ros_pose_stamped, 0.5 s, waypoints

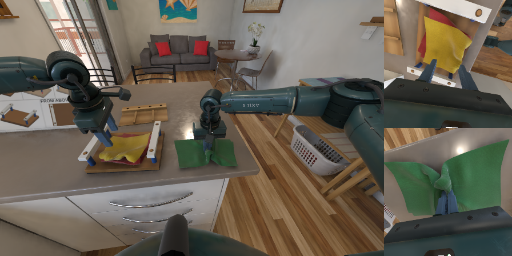R 482 -101 914, 0 1 -100, -2 100 1, 3. L 461 217 1032, 15 1 -99, -99 -3 -15, 54. Base. Head -5 40. Camera 114 -8 1328, 77 -7 -64, -9 -100 0
right_pose: {position: {x: 0.4820, y: -0.1007, z: 0.9135}, orientation: {x: -0.012, y: 1.000, z: 0.003, w: 0.001}}
right_gripper: {position: 0.0026}
left_pose: {position: {x: 0.4605, y: 0.2170, z: 1.0316}, orientation: {x: -0.716, y: 0.695, z: -0.052, w: 0.054}}
left_gripper: {position: 0.0539}
base: {forward: 0.0000, left: 0.0000, turn_left: 0.000}
head: {pan: -0.091, tilt: 0.691}

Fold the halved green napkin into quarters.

right_pose: {position: {x: 0.4933, y: -0.0867, z: 0.9786}, orientation: {x: 0.133, y: 0.991, z: -0.001, w: -0.004}}
right_gripper: {position: 0.0045}
left_pose: {position: {x: 0.4610, y: 0.2170, z: 1.0313}, orientation: {x: -0.716, y: 0.695, z: -0.051, w: 0.054}}
base: {forward: 0.0000, left: 0.0001, turn_left: 0.000}
